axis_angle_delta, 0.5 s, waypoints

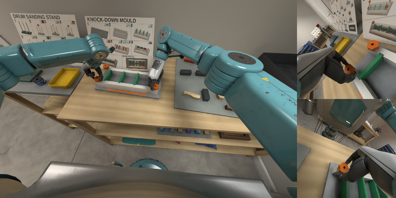R 521 -4 897, 0 0 -100, -86 51 0, 18, tips 15 23 125, 15 71 126, 6 43 74. L 557 325 898, 0 0 -100, -22 -98 0, 20, tips 15 -22 125, 15 -70 126, 7 -44 74. Base. Camera 164 6 1290, 57 4 -82, 7 -100 0

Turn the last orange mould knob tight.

right rotation: 0.01 0.00 -1.00 52.6; gripper: 0.0; thumb: 0.4 3.1 -1.1; index: 0.5 -3.0 -1.1; middle: 0.0 0.0 -0.5
left rotation: 0.00 0.00 -1.00 49.3; gripper: 0.2; thumb: 0.3 -3.4 -1.2; index: 0.5 3.2 -1.3; middle: 0.0 0.0 -0.6
base: 0.0 0.0 0.0
